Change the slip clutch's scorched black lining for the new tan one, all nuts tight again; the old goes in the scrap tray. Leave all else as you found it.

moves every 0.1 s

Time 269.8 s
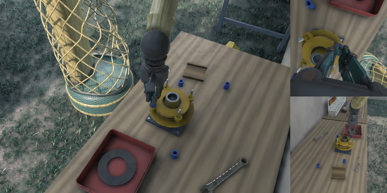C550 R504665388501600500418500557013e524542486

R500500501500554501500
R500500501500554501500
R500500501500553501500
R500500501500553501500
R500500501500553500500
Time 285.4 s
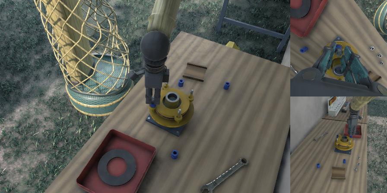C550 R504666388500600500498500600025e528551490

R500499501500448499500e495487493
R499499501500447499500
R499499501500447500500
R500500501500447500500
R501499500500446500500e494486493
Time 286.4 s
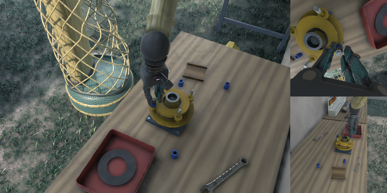C550 R504666388500600500408500460025e521537483

R500499501500446500500
R499499500500446500500
R500499501500445499500
R500499501500444499500e482478483
R500499501500444500500
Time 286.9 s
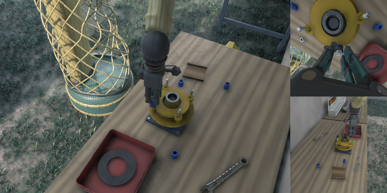C550 R504666388500600500476500403025e513526475

R500499500500443500500
R500498500500442500500e476479478
R500499501500441500500
R500499501500446499475
R500499501500466499500
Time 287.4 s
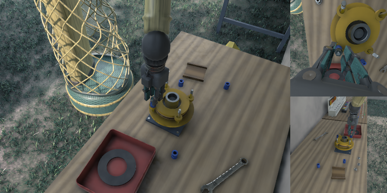C550 R504666388500600500580500440025e501516464

R500499501500487500500
hold
hold
hold
R500499501500505500500
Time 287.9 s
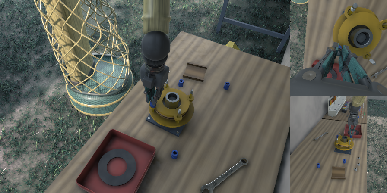C550 R504666388500600500586500449013e499515463

R500499501500525500500
R500499501500546500500
R500499501500556501500e525519521
R500499501500558501500
R500499501500557501500
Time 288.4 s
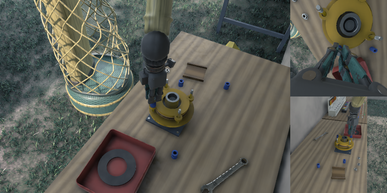C550 R504666388500600500525500403013e509522471

R499499501500556501500
R499499501500556501500
R499499501500555501500e517521517
R499499501500555501500
R500499501500554501500
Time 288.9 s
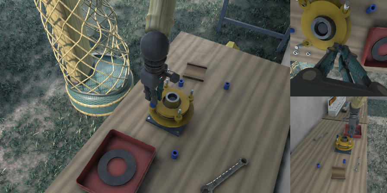C550 R504666388501600500437501422013e519533480

R500499501500553502500e511518512
R500499501500553502500
R499499501500553501500
R499499501500553501500
R499499501500553501500
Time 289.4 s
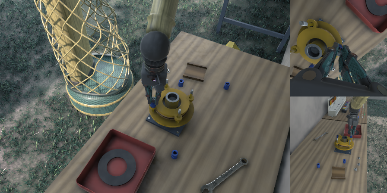C550 R504666388500600501402500519013e524542486

R500499501500553501500
R500499501500552501500
R500499501500549501500e504510505
R500499501500544501500
R499499501500539501500
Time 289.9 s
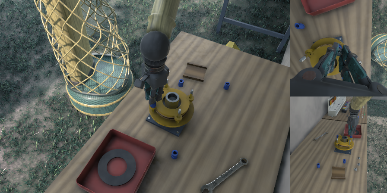C550 R504666388501600500456500590013e527548489

R499500501500534501500
R500499501500530501500
R500499501500527500500
R500499501500523500500
R500499501500519500500
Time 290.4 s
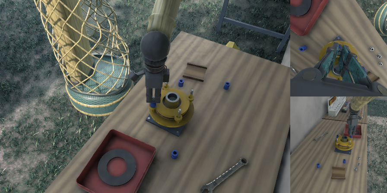C550 R504666388500600500508500600013e528551491

R500499501500512500500
hold
hold
R500499501500500500519
hold
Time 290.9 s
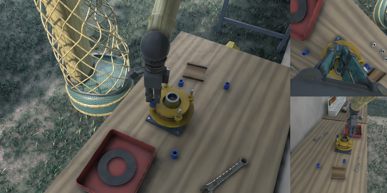C550 R504666388501600500519500598013e528552491

hold
hold
R499500500
hold
hold
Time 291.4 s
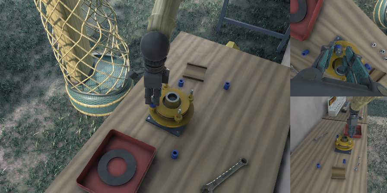C550 R504666388501600500519500598032e528552491

hold
R500493501
R501486501
R505479503500498500500
R510477506500496500504
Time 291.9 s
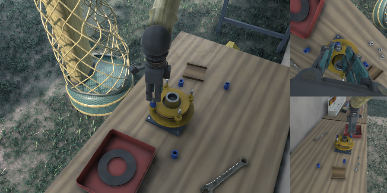C550 R505660388501600500517500599032e528549493

R521484512500495500500
R533493518500494501500
R542499522500493501500
R546501525500492500500
R547501526500492500500
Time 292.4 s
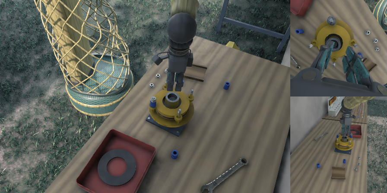C550 R525658399500600500504500600036e532547505

R547501525500492500500
R547502525500492499500
R548504525500492499500
R546509524500492500500
R545515524500492500500
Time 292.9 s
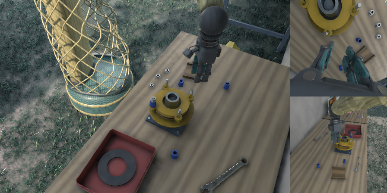C550 R548660410500600500491500600036e535551518

R543521523500491499500
R542524522500491499500
R540526522500492500500
R541526522500492499500
R541527522500492499500
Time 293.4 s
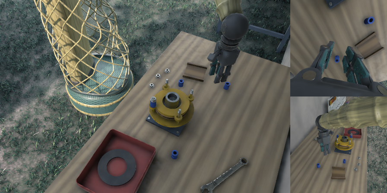C550 R571673422500600500475500597036e537562524

R540526521500492499500
R535526519500493499500
R529524516500494499500
R518519510500495499500
R508514504
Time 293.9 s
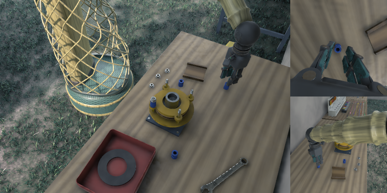C550 R589686431500600500463500593036e537574525

R502507500500499500500
hold
hold
hold
R500503501
R501508501
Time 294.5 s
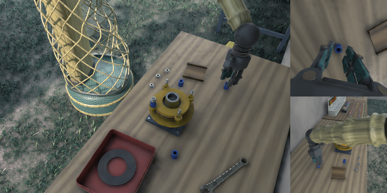C550 R589688431500600500462500593036e537575524

R501513500
R500514500
R499512500
R500508501
R500503501
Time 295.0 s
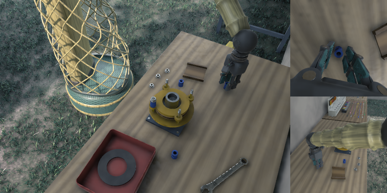C550 R590695431500600500462499593036e537580522

R500501501
R500499500500500499464
hold
R500499500
hold
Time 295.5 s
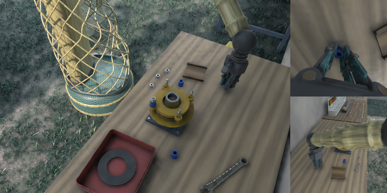C550 R590695431500600500462500593019e537580522

hold
hold
R500494501
R499486500500499500500
R495475497500497500500e501480503
R488468493500495501500
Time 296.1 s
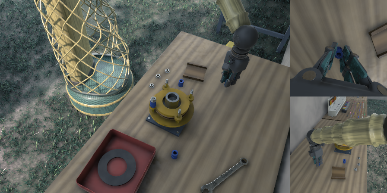C550 R589690431501600500460500592019e537576523

R479464485500494501500
R469467478500494500500
R465469474500493500500
R464469474500493501500
R464468474500493501500
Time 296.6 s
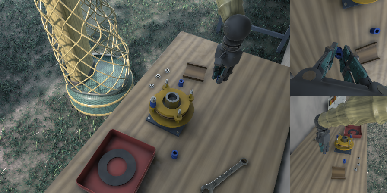C550 R571671418500600500448500586019e537561521

R464469475500493500500
R463469474500492500500
R462470474500492501500e494475482
R461475472500493501500e493478479
R462482472500493500500e492481478
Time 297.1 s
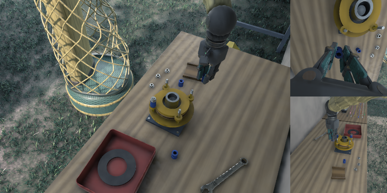C550 R553657405500600500438500578019e533547512

R466492476500494500500e494492478
R473501482500495501500e496499484
R484508489500497501500e498504489
R494510496500498500500e499505493
R498507499e500504498
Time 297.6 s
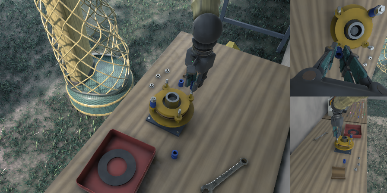C550 R541658397500600501432499573019e531546504

Re500501500
R500499501499500500500
hold
hold
R500502500
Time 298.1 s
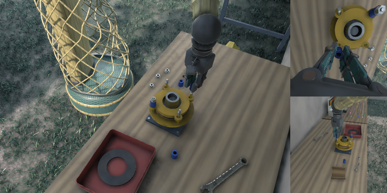C550 R541659397500600500432500573019e531547504

R500505500
R500508500
R500509501
R500513501
R500517501
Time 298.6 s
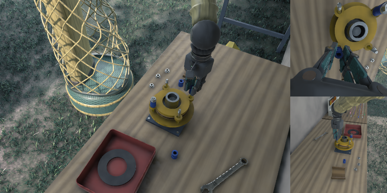C550 R541664397500600500432500573019e532550503

R499519501
R499517501
R500511500
R500506500
R500503501
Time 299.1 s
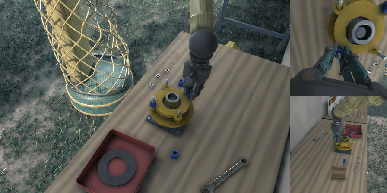C550 R541671397500600500432500573019e532554501

hold
hold
R500500500
hold
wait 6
R500499501500500500517
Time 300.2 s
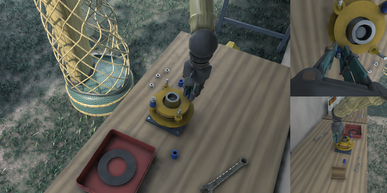C550 R541671397500600500432500573019e532555501

hold
hold
R500500500
hold
hold
R500498501
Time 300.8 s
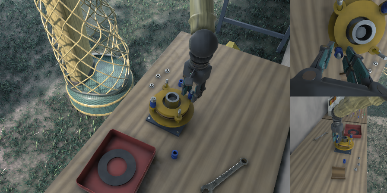C550 R541671397500600500432500573036e532555501

R499494501
R499487501500499500500
R499477502500494500500
R499469505500488500500
R496473514500480500500
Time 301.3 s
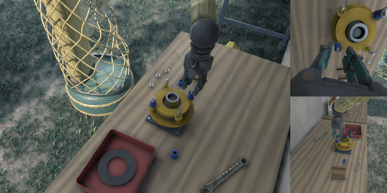C550 R540662397500600500425500567036e532548504

R493483524500475500496
R491492531500471500500
R490498535500468500500
R489502537500467501500
R489505538501467501500
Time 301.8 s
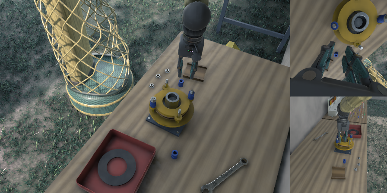C550 R535659416500600499401500512032e532536515

R489508537501467500500
R489512535500467500500e497484513
R490517533500467500500
R491520531501467500500
R491522530501467500500
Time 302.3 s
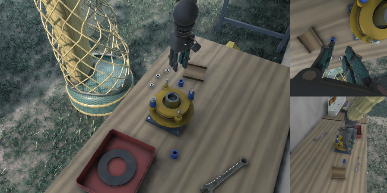C550 R530667434500600500412500452032e530529522

R492523529500467500500
R491523530500467500500
R491523530500467500500
R491523530500467500500
R491524529500467500500
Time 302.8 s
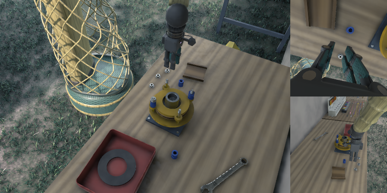C550 R526680449500600500456500410032e530528524

R492524527501467500500
R492524525501469500500
R495520517500476500500
R498515508500484500500
R499508503500492500500
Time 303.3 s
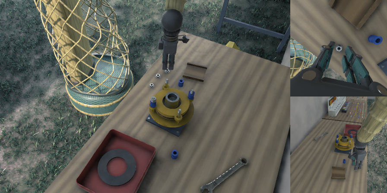C550 R523690458500600500497500400032e531532523

hold
hold
hold
R501503500
R501508499
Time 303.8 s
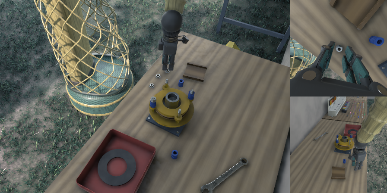C550 R523692458500600500499500400032e531532522

R500513499
R500514500
R500511501
R500507501
R499504500
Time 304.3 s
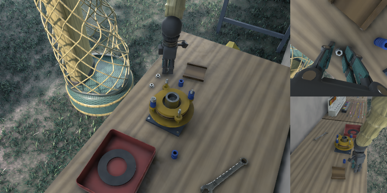C550 R523698458500600500499500400032e533537520

hold
hold
hold
R500500500500500500468
hold
hold
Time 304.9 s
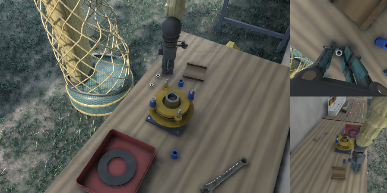C550 R523698458500600500499500400018e533538520

hold
R500499501
hold
hold
hold
hold
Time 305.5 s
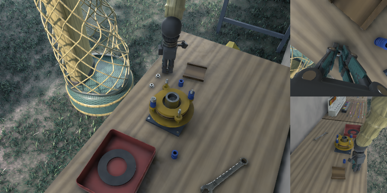C550 R523698458500600500499500400013e533538520

R500494500
R500488499500498500500
R501478496500493500500
R503470490500489500500
R506465480500485500500
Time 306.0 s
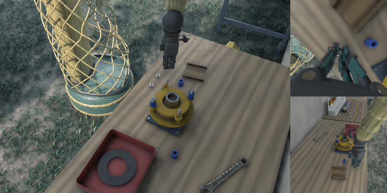C550 R524690456500600500508500400013e531531522

R509465470500483500500
R511466465500482500500
R511467464500482500500
R511466464500482500500
R511466464500482500500
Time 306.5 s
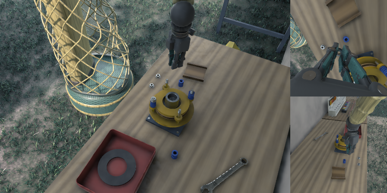C550 R529669436500600500543500410013e527523517

R511468462500482500500
R511472460500482500500
R513479457499482500500
R513486455499482500500
R514494454500482500500
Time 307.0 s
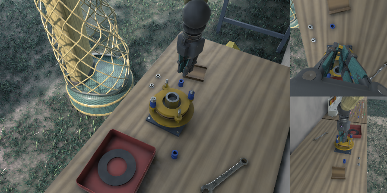C550 R536657413499600500571501429013e524521505

R514499454500483499500
R512504461499485499500
R509507471499488499500
R505510484499492499500
R502510494500495499500
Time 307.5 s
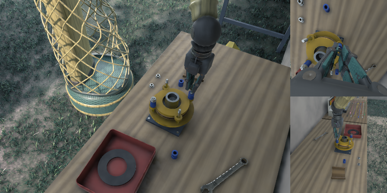C550 R540661397500600500585500447013e521528490

R501506499500497500500
hold
hold
hold
R499502501
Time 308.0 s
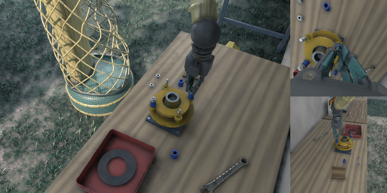C550 R541662397500600500586501449013e521529489

R499504501
R500506501
R500506501
R500506501
R500504500
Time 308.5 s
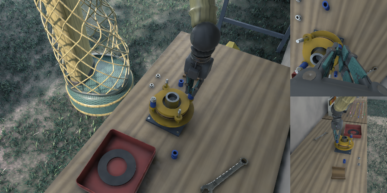C550 R541665397499600500586501449013e522531488

hold
hold
R499501500500508500500
R499500500500517500500
R499500500499525500500e504506505
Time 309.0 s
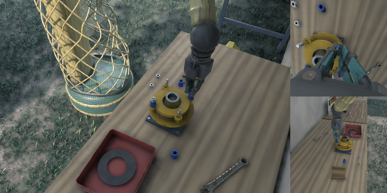C550 R541665397500600500576500435013e523532489

R499500501499533500500
R499500500500544500500
R499500500500552500500
R499500500499555501500
R499500500499555501500
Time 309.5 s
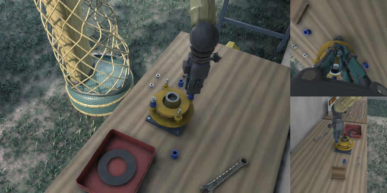C550 R541665397500600500500500400013e527539495

R499500500500554501500
R499500500500554501500
R499500500500554501500
R499500500500554501500
R499500500500555501500
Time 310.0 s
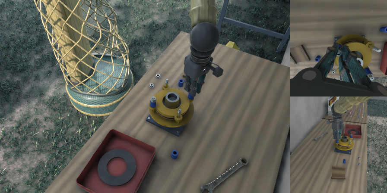C550 R541665397500600501416501446013e531548501

R499500500500555501500e504512507
R499500500500554501500
R499500500500553501500
R499500500500552501500
R499500500500552501500
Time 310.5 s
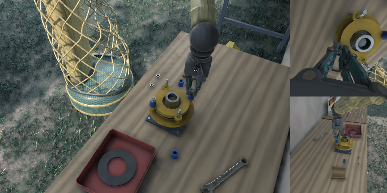C550 R541665397501600501408500540013e533554504

R499500500500552501500
R499500500500552501500
R499500500500552501500
R500500500500552501500
R500500500500552501500
